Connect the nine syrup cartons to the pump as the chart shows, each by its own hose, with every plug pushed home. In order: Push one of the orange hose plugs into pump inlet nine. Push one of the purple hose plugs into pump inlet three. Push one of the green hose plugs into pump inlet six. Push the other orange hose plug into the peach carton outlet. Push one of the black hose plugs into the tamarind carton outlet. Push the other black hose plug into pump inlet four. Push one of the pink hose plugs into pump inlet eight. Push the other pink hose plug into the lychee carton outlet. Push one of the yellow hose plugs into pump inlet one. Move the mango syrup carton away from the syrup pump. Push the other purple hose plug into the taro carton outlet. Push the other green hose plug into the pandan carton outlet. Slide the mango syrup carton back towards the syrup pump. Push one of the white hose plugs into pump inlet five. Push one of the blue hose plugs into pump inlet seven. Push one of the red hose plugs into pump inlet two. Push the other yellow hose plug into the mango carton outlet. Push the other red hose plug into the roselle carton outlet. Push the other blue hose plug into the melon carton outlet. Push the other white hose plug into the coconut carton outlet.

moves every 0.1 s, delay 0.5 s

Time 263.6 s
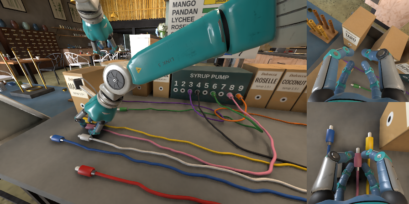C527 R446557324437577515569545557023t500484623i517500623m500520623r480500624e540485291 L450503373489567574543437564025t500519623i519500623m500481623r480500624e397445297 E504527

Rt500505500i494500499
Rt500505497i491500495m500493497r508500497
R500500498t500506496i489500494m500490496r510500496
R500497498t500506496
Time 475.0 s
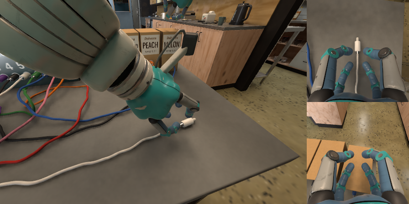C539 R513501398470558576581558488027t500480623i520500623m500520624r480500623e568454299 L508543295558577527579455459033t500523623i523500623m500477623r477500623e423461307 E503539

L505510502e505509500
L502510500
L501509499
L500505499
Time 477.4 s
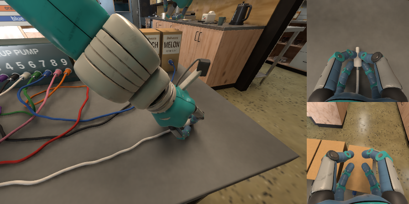C539 R513501398470558576581558488027t500480623i520500623m500520624r480500623e568454299 L517552300558577528579455459016t500509624i511500624m500480623r480500623e431469307 E503539

L500475499t500494497i491500495m500509496r510500496e501476500
L500473499i490500494m500511495r511500495e501475498
L500482498t500493496i489500494m500512495r512500495e499483499
Lt500492495i488500492m500513494r513500494
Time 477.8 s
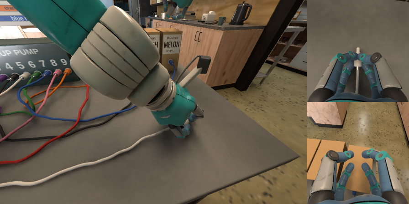C539 R513501398470558576581558488027t500480623i520500623m500520624r480500623e568454299 L517549300558577528579455459011t500506622i507500622m500482622r482500622e430467307 E503539

Lt500491495i487500492m500514493r514500493
Li486500491m500515493r515500493
Lt500490494i485500490m500516492r516500492
Lt500489493i484500489m500517491r518500491
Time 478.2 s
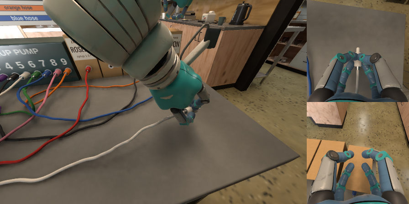C539 R513500398470558576581558488027t500480623i520500623m500520624r480500623e568454299 L517540300558577528579455459010t500506622i507500622m500482622r482500622e430458306 E503539

Li483500488m500519490r519500490
Lt500488492i481500487m500520489r520500489
Li481500486m500521488r520500488
Lt500487491i480500485m500522487r522500487
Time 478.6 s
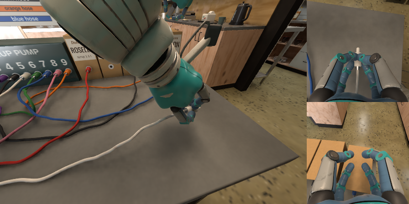C539 R513501398470558576581558488027t500480623i520500623m500520624r480500623e568454299 L517541300558577528579455459009t500505621i506500622m500482622r483500622e430458306 E503539

Lt500486490i479500484
Li478500483m500524486r524500486
Lt500485489i477500482m500525485r525500485
Lt500484489i476500481m500526484r525500484
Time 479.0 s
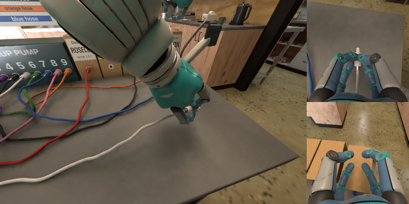C539 R513501398470558576581558488027t500480623i520500623m500520624r480500623e568454299 L517541300558577528579455459008t500505621i506500621m500483622r483500622e430458306 E503539

L498497504500498500500i475500480m500527483r526500483
L494494512501493499500t500483488i474500479m500528482r527500482
L489492520501488498500t500483487i473500478m500528481r528500481
L485491524501486498500
L482491526501484499500e488497499
L481492526502483499500e489497499
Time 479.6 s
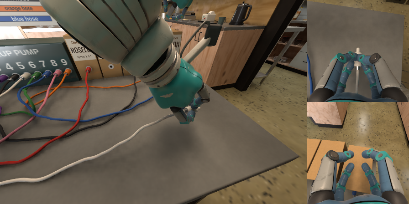C539 R513501398470558576581558488027t500480623i520500623m500520624r480500623e568454299 L517540300558577528580455460007t500504621i506500621m500483622r483500622e430458306 E503539

L479493526502483499500e488501499
L477495525502483499500e484501500
L475497524502483499500e487505499
Re499500500 L475499523502483499500e488505500
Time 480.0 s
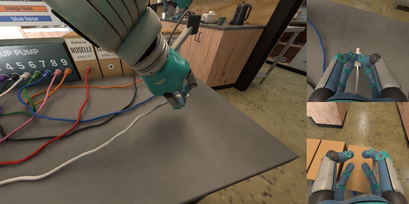C539 R513501398470558576581558488027t500480623i520500623m500520624r480500623e568454299 L512537310554575539584453474007t500504620i506500621m500483622r484500622e425458306 E503539

L475499523502483499500e489504499
L475498524502483499500e490504499
L474500522502483499500e490506499
L474498523502483499500e489504499
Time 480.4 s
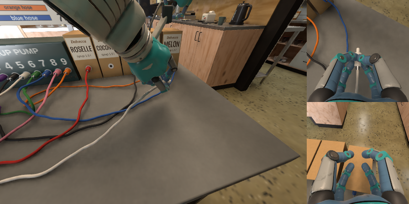C539 R513500398470557576581558488027t500480623i520500623m500520624r480500623e568454299 L500534323541573555588452498007t500504620i506500621m500483622r484500622e418457306 E503539

L473499522502484499500e490504499
L473498522503484500500e491503499
L473499520502483500500e494504500
L473499520502483500500e495502499
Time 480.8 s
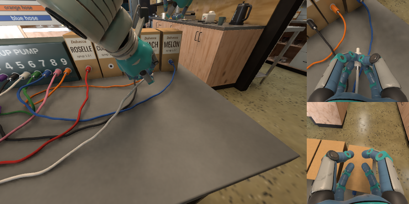C539 R513500398470557576581558488027t500480623i520500623m500520624r480500623e568454299 L489535334527571566585450519007t500504620i506500621m500483622r484500622e413460306 E503539

L472498520502483500500e495501499
L471498520502483500500e496502499
L473498518503483500500
L475499513503484500500
